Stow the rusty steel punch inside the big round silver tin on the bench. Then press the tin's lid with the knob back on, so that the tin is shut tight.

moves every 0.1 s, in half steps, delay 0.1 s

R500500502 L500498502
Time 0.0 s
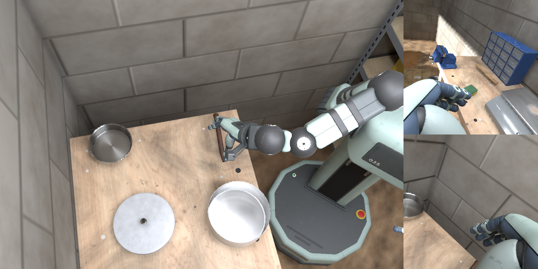C565 R518748361467593487465500594081t513490603i518589604m503590605r489590602e609690368 L620732287412548500490483598081t513510603i518411604m503411605r489410602e719701296

R500494502 L500494502
R500482502e498484498 L502484502e500484498
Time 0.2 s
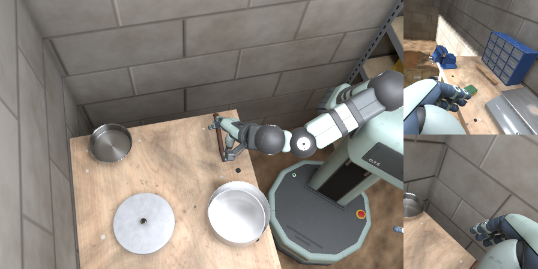C565 R518748361467593487465500594081t513490603i518589604m503590605r489590602e609690368 L620732287412548500490483598081t513510603i518411604m503411605r489410602e719701296

R503466504e498466500 L503466504e500466498
R503454504e500456500 L503452504e500456500
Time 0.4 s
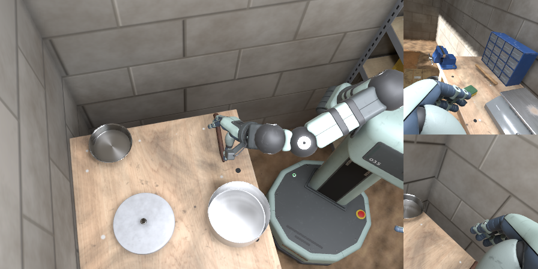C565 R518745361467593487465500594081t513490603i518589604m503590605r489590602e609689368 L620730287412548500490483598081t513510603i518411604m503411605r489410602e719700296

R503446504e502458498 L501444504e500456502
R500450502e499460496 L500450502e500458500
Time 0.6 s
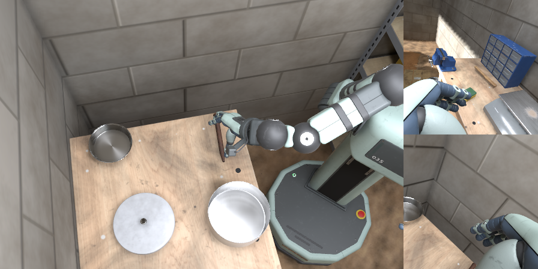C565 R518740361467593487465500594081t513490603i518589604m503590605r489590602e610684368 L620724287412548500490483598081t513510603i518411604m503411605r489410602e719696296

R500454502e498460498 L500456502e500458498
R500460500e498460498 L500460502e500460498
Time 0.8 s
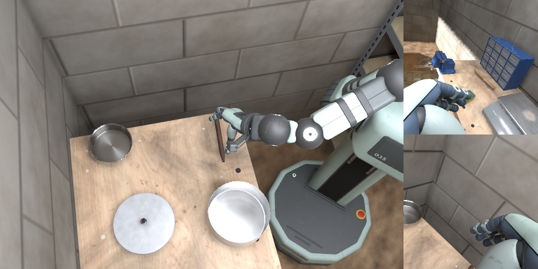C565 R518734361467593487465500594081t513490603i518589604m503590605r489590602e610680368 L620719287412548500491483598081t513510603i518411604m503411605r489410602e719691296

R500462502e498460498 L500460502e500460498
R502462502e498460498 L503460504e500460498
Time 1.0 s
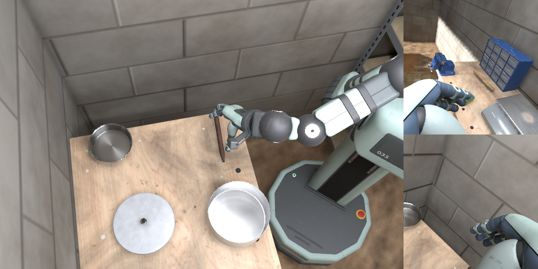C565 R518730361467593487465500594081t513490603i518589604m503590605r489590602e610676368 L620715287412548500490483598081t513510603i518411604m503411605r489410602e719686296

R503460504e498458498 L503460504e500460498
R503466504e496458499 L503468504e497460496
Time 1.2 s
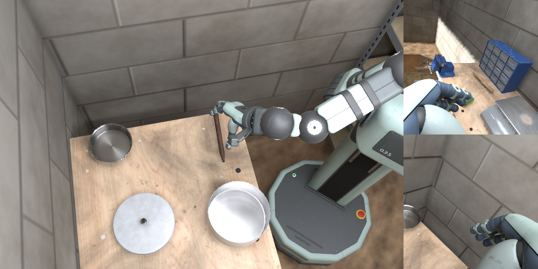C565 R518726361467593487465500594081t513490603i518589604m503590605r489590602e610671368 L620711287412548500490483598081t513510603i518411604m503411605r489410602e719682296

R501482504e496472499 L500482502e497472494
R500496502
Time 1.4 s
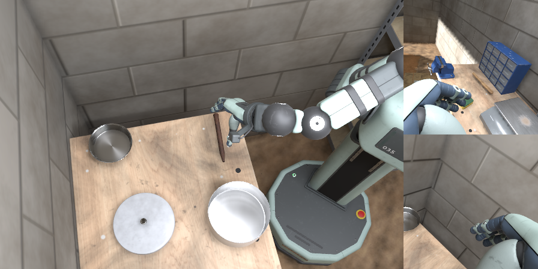C565 R518723361467593487465500594081t513490603i518589604m503590605r489590602e610667368 L620707287412548500490483598081t513510603i518411604m503411605r489410602e719678296

hold
hold
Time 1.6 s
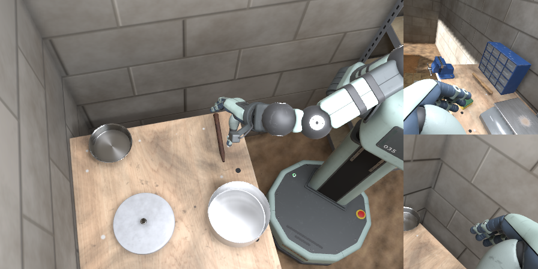C565 R518723361467594487465500594081t513490603i518589604m503590605r489590602e609665368 L620708287412548500490483598081t513510603i518411604m503411605r489410602e719676296

hold
R496520531502488502500t500501500i500499500m500499500r500499500 L503498504
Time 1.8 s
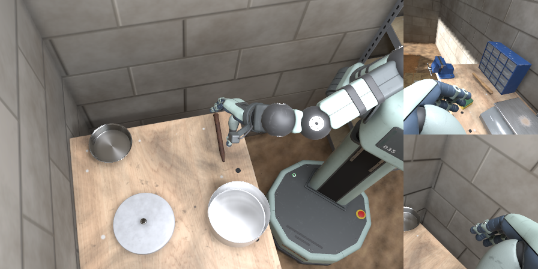C565 R518723361467594487465500594081t513490603i518589604m503590605r489590602e609665368 L620708287412548500490483598081t513510603i518411604m503411605r489410602e719676296

R488546560504474503500t500504501i500496501m500496500r500496500e508494517
R483566583506464503500t500507501i500493501m500493500r500493500e509496509
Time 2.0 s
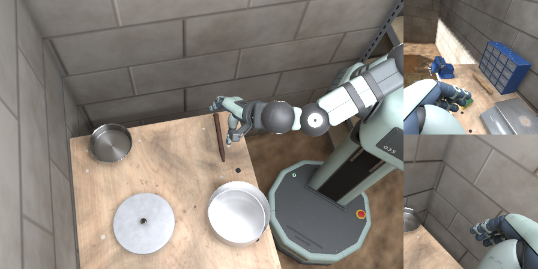C565 R517726365467593487459499591081t513490603i518588605m503589605r489589602e609665369 L620708286412548500490483598081t513510603i518411604m503411605r489410602e719676296

R482574591506460503500t500509501i500491501m500490500r500490500e493496511
R484580593506456503500t500511500i500490500m500489500r500490500e467492527
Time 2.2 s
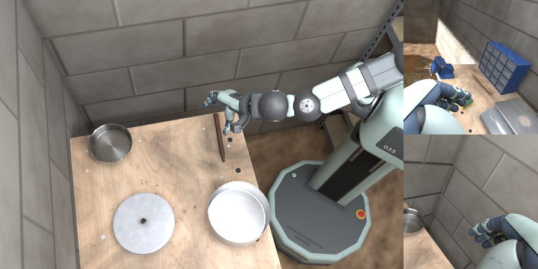C565 R515734374468593484447496585076t513495604i518583605m503584605r490584602e611664370 L620707287412548500491483598081t513510603i518411604m503411605r489410602e719676296

R484584591507454505500t500511500i500490500m500489500r500489500e446492531
R489588586507452505500t500511500i500489500m500489500r500489500e425498524
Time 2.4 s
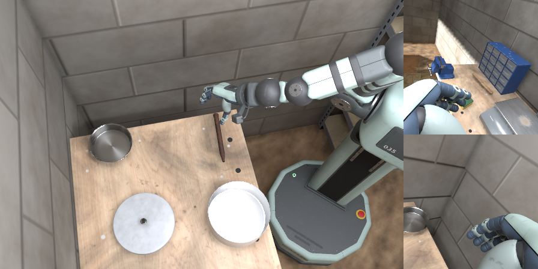C565 R514742383470594481434494575063t513502605i518577605m503577605r490578602e608663373 L620707287412548500491483598081t513510603i518411604m503411605r489410602e719677296

R495594581509450505500t500511500i500489500m500489500r500489500e403506529
R503594568509450507500t500506500i500491500m500493500r500495500e388512549
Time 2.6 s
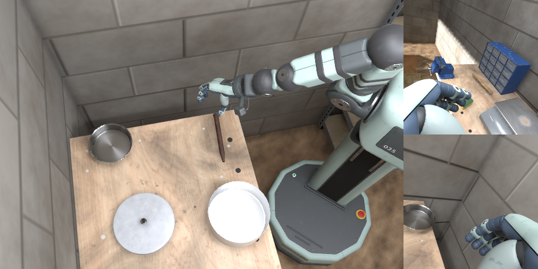C565 R513753392472594478422491561050t513508605i518570606m503571605r490571602e600663376 L620707287412548500491483598081t513510603i518411604m503411605r489410602e719676296

R510592557507452507500t500504500i500496500m500495500r500495500e380522585
R519594548507454507500t500503500i500497500m500496500r500496500e378538611
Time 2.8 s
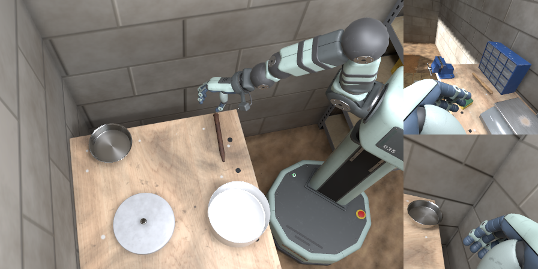C565 R513763398474594476412488546040t513512605i518564606m503566605r490567602e588664381 L620708287412548500490483598081t513510603i518411604m503411605r489410602e719677296

R528602541507456505500t500503500e376564632
R538608527507458505500t500505499i500495499e381594635
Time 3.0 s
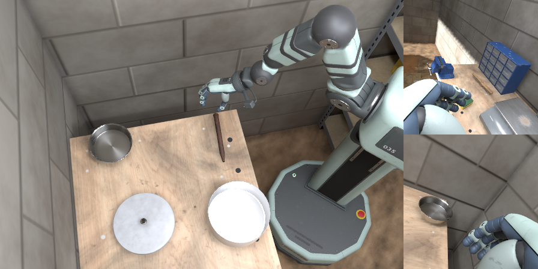C565 R516774403477594475406485531037t513514605i518563606m503564605r490564602e575668393 L620708287412548500491483598081t513510603i518411604m503411605r489410602e719676296

R548610510507460505500t501518496i500489498m500495499e390624626
R556608497507462505500t500502500i500499500m500499500e401650604
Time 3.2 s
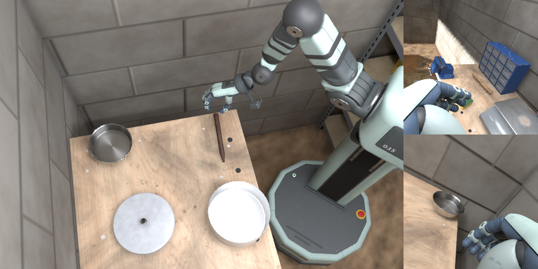C565 R520785405479594474403483516032t513517604i518560605m503562605r490563602e562677407 L620707287412548500491484598081t513510603i518411604m503411605r489410602e719676296

R559602488507464505500t500496501i500504501m500501500e425660589
R556588482505470505500e456642575
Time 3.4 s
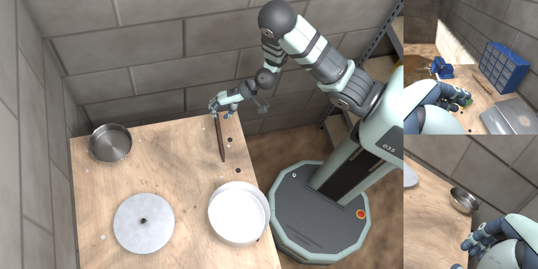C565 R526797405481595473402481503023t513523603i518557605m503560605r490563602e551692419 L619707287412548500491484598081t513510603i518411604m503411605r489410602e719676296

R548568479503478504500e476616550
R532540486503486504500e487572524
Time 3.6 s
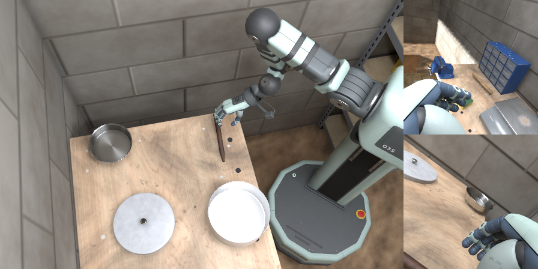C565 R531806403483595473402480492033t513517604i518562606m503562605r490563602e546708427 L619708287412548500490483598081t513510603i518411604m503411605r489410602e719677296

R515514494
R506502497
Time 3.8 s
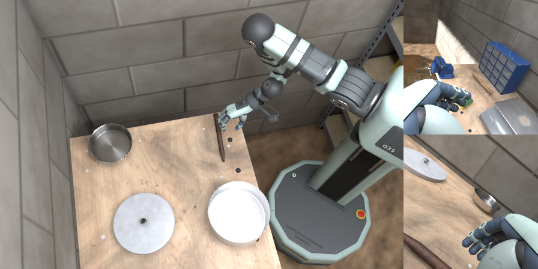C565 R534810402483595473403479488034t513516605i518562606m503563605r490563602e545717430 L619707287412548500490483598081t513510603i518411604m503411605r489410602e719677296

hold
hold
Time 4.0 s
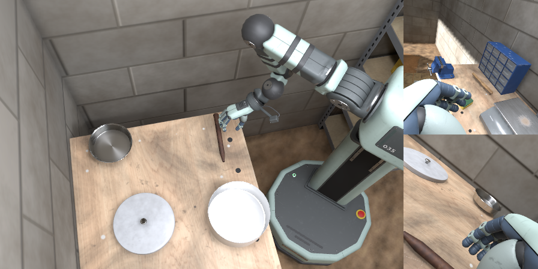C565 R534810401483595473403479488034t513516605i518562606m503563605r490563602e545718430 L620707287412548500490483598081t513510603i518411604m503411605r489410602e719677296

hold
hold
R504496501
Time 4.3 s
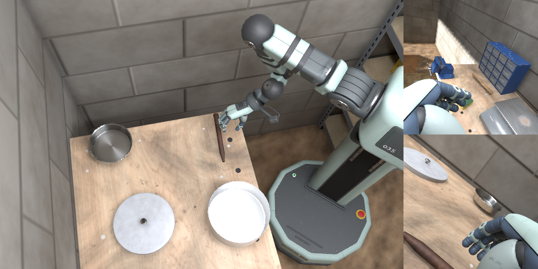C565 R534810401483595473403479488034t513516605i518562606m503563605r490563602e545718430 L619707287412548500490483598081t513510603i518411604m503411605r489410602e719677296

hold
hold
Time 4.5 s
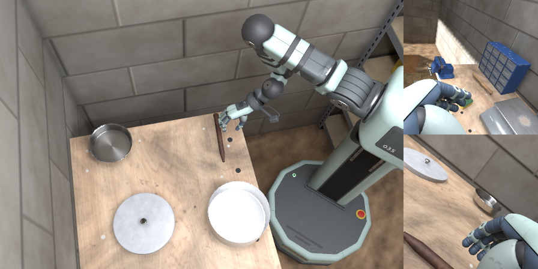C565 R534809401483595473403479488034t513516605i518562606m503563605r490563602e545717430 L619707287412548500490483598081t513510603i518411604m503411605r489410602e719677296

R502500502500500498500
R488514502505500493500
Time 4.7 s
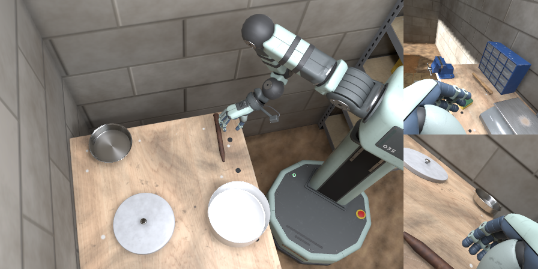C565 R534809401483595473403479488034t513516605i518562606m503563605r490563602e545717430 L619707287412548500490483598081t513510603i518411604m503411605r489410602e719677296

R472530504511500488500
R462540503514502484500e485466446
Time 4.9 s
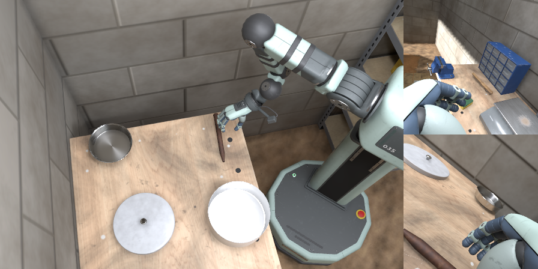C565 R532812402486596475402483488034t513516605i518562606m503563605r490563602e545716429 L619707287412548500490483598081t513510603i518411604m503411605r489410602e719677296

R462544503516502482500e479474430
R474540501514502486500e483488448
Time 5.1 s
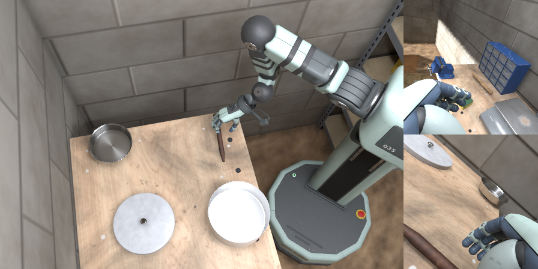C565 R528817402492598481401489487034t513516605i518562606m503563605r490563602e543712424 L619707287412548499490484598081t513510603i518411604m503411605r489410602e719676296

R488532500511502490500
R500518502
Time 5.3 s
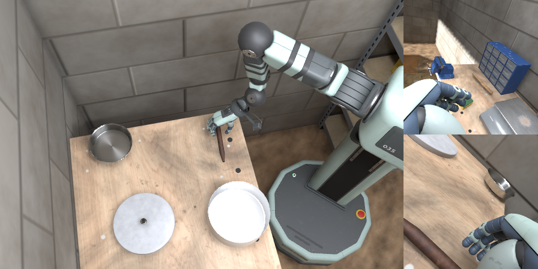C565 R525821402496599486401495488034t513516605i518562606m503563605r490563602e541711418 L619708287412548500490483598081t513510603i518411604m503411605r489410602e719676296

R504504503502502498500
R504498501
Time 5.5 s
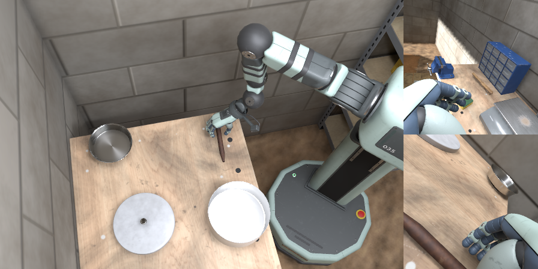C565 R525823403498599487401496488034t513516605i518562606m503563605r490563602e541711417 L619708287412548500490483598081t513510603i518411604m503411605r489410602e719676296

R502498500500500500500
hold
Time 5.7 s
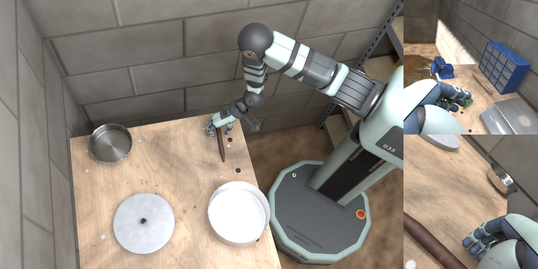C565 R525823403498599487401497489034t513516605i518562606m503563605r490563602e541711417 L620707287412548500490484598081t513510603i518411604m503411605r489410602e719676296

R502502500
R502508502
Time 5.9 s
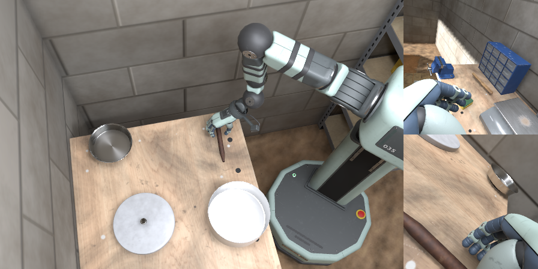C565 R525823403498599487401497488034t513516605i518562606m503563605r490563602e541711417 L619707287412548500490483598081t513510603i518411604m503411605r489410602e719676296

R503510504
R503510504
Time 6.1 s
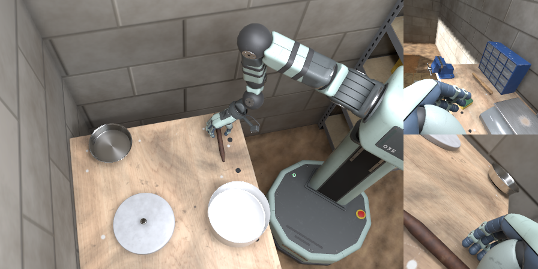C565 R525824403498599487401497488034t513516605i518562606m503563605r490563602e541712417 L619708287412548500490483598081t513510603i518411604m503411605r489410602e719676296

R502508502
R504510499
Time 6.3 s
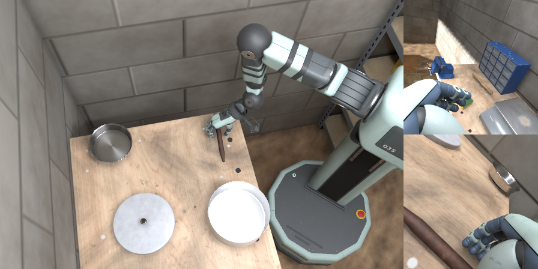C565 R525825403498599487401497488034t513516605i518562606m503563605r490563602e541713418 L619707287412548500490483598081t513510603i518411604m503411605r489410602e719676296

R504510499
R502510500
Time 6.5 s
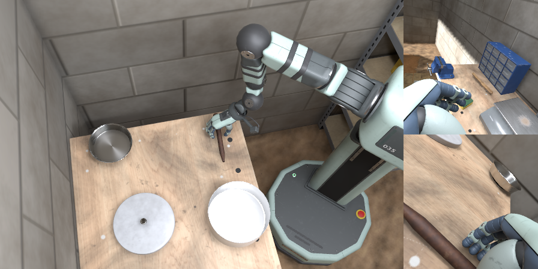C565 R525826403498599487401497488034t513516605i518562606m503563605r490563602e540714419 L619707287412548500490483598081t513510603i518411604m503411605r489410602e719676296

R502510502
R502510502
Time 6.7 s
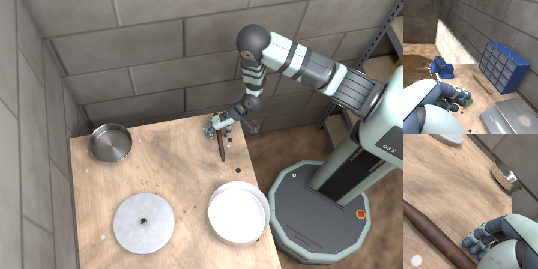C565 R525828403498599487401496488034t513516605i518562606m503563605r490563602e540716420 L619707287412548500490483598081t513510603i518411604m503411605r489410602e719676296

R502498502
hold
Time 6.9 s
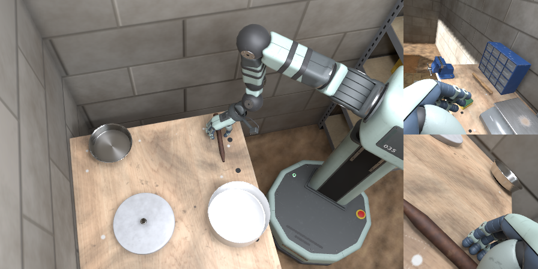C565 R525828403498599487401497488033t513516604i518562606m503563605r490563602e540716420 L620707287412548500490483598081t513510603i518411604m503411605r489410602e719676296

hold
hold
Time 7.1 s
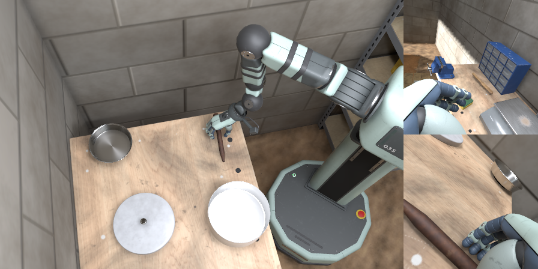C565 R525828403498599487401497488034t513515605i518562606m503563605r490563602e540716420 L619708287412548500490483598081t513510603i518411604m503411605r489410602e719676296

Rt500501500
hold
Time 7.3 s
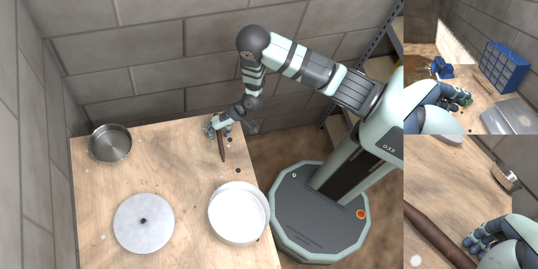C565 R525828403498599487401497488035t513515605i518562606m503563605r490563602e540716420 L619708287412548500490483598081t513510603i518411604m503411605r489410602e719676296

Rt500503500i500497500m500498500r500498500
Rt500506500i500494500m500495500r500495500
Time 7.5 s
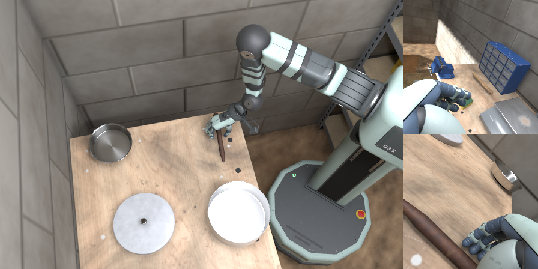C565 R525828403498599487401497488034t513516605i518562606m503563605r490563602e540716420 L619707287412548500490483598081t513510603i518411604m503411605r489410602e719676296

Ri500494500r500495500
Rt500505500i500494500m500495500r500495500
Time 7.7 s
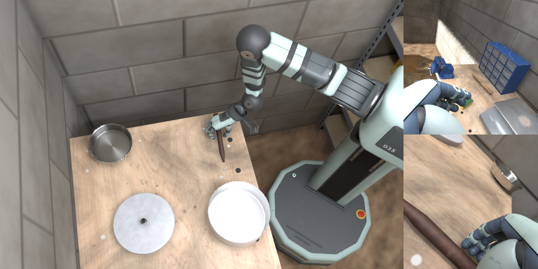C565 R525828403498599487401497488027t513519605i518558606m503560605r490560602e540716420 L619707287412548500490483598081t513510603i518411604m503411605r489410602e719676296

Rt500505500i500494500m500495500r500495500
Rt500504500i500493500m500495500r500495500
